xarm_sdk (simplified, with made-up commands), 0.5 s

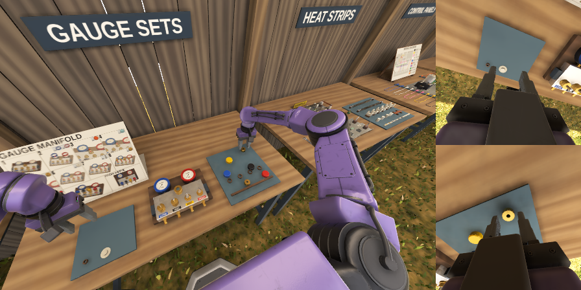R 594 -399 40, 0 0 -100, -17 -99 0, 39. L 427 305 143, 0 0 -100, 19 -98 0, 50. Base. Camera 124 -32 644, 64 -28 -72, -40 -92 0
right.set_servo_cartesian([593.7, -398.7, 40.4, 180.0, 0.2, -9.7])
right.set_gripper_position(351)
left.set_servo_cartesian([427.1, 305.3, 142.9, -179.8, 0.1, 11.2])
left.set_gripper_position(453)
base.move(0.0, 0.0, 0.0)

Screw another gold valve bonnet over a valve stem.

right.set_servo_cartesian([593.6, -398.6, 36.3, 180.0, 0.1, -9.8])
left.set_servo_cartesian([427.0, 305.2, 142.9, -179.8, 0.1, 11.2])
